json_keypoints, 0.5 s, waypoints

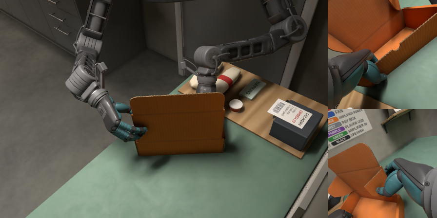R 601 -171 978, 4 85 -53, 100 -5 1, 27, tips 15 24 124, 22 66 125, 4 66 124, -12 66 121. L 481 16 837, -4 0 -100, -98 18 4, 0, tips 16 -37 124, 21 -49 125, 5 -48 123, -13 -47 122. Base. Camera 1120 -81 1608, -67 -3 -74, 5 100 -8
{"right": {"points": [596.0, -272.4, 1041.3, 577.8, -169.8, 977.4, 624.4, -172.0, 977.7], "thumb": [15.3, 24.4, 124.0], "index": [21.5, 66.2, 124.8], "middle": [4.1, 65.8, 124.4], "ring": [-12.4, 66.1, 121.4]}, "left": {"points": [486.6, 16.4, 956.7, 471.5, 18.0, 837.2, 491.1, 14.4, 836.4], "thumb": [15.6, -36.7, 124.3], "index": [21.0, -48.7, 125.1], "middle": [5.1, -47.9, 122.9], "ring": [-12.6, -47.1, 121.9]}, "base": [0.0, 0.0, 0.000]}

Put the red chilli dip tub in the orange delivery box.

{"right": {"points": [590.3, -316.2, 1041.2, 564.6, -213.2, 977.3, 625.9, -216.0, 977.6], "thumb": [15.1, 18.7, 124.0], "index": [21.5, 74.2, 125.8], "middle": [4.1, 73.8, 125.3], "ring": [-12.4, 75.1, 121.4]}, "left": {"points": [483.8, 16.5, 945.7, 467.5, 19.4, 826.4, 487.2, 15.8, 825.4], "thumb": [19.6, -72.2, 106.3], "index": [18.5, -27.9, 114.3], "middle": [4.3, -43.5, 120.0], "ring": [-12.5, -47.4, 121.1]}, "base": [0.0, 0.1, 0.000]}
